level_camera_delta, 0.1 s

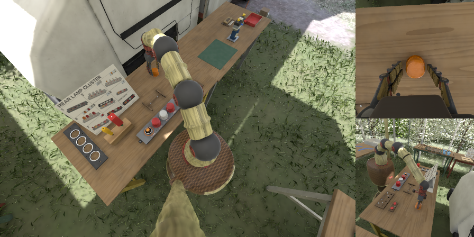R -201 849 814, 0 100 0, 64 0 77, 74. Base. Camera 897, 0 92 39, 100 0 0

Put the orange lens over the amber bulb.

R500500500500500500478 B500500500
